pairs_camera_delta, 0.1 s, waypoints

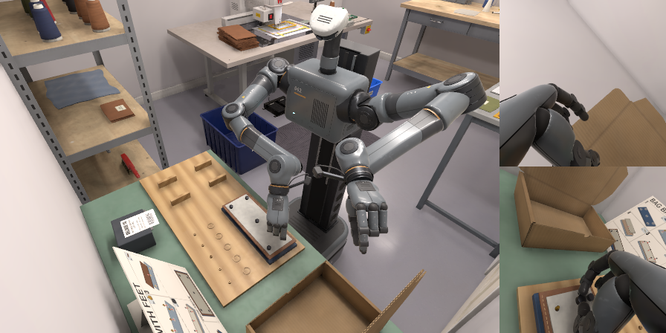R 98 217 969, 0 78 63, -16 62 -77, 2, tips 16 32 107, 25 56 109, 6 45 63, -14 43 56. L 239 161 631, 0 100 -5, 1 5 100, 29, tips 17 -15 124, 26 -78 125, 6 -44 75, -13 -40 67. Base. Camera 884, -1 -75 -66

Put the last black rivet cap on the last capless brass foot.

R: position x=+12 y=+0 z=+8 rotation rx=+0.6 ry=+0.1 rz=-0.1 grip=-2 thumb thumb_x=+3 thumb_y=+12 thumb_z=-5 index index_x=-1 index_y=-11 index_z=-6 middle middle_x=+0 middle_y=+0 middle_z=+0 ring ring_x=+0 ring_y=+0 ring_z=+0 | L: position x=-2 y=+0 z=-1 rotation rx=+0.5 ry=+0.3 rz=+0.2 grip=-1 thumb thumb_x=+0 thumb_y=+0 thumb_z=+0 index index_x=+0 index_y=+0 index_z=+0 middle middle_x=+0 middle_y=+0 middle_z=+0 ring ring_x=+0 ring_y=+0 ring_z=+0 | base forward=+0 left=+0 turn_left=+0.0
